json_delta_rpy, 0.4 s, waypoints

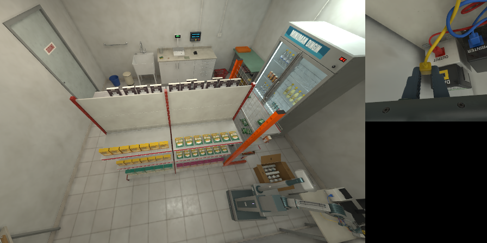R 727 -286 119, 67 -30 -68, 41 91 0, 17. Base. Camera -1114 7 1804, 4 57 -82, 100 -4 2

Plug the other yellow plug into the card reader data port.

{"arm": {"position": {"x": 26.2, "y": -7.7, "z": 2.4}, "rotation": {"roll": 0.4, "pitch": -0.4, "yaw": 24.6}, "grip": 0.00}, "base": {"forward": -0.1, "left": 0.0, "turn_left": 0.0}}
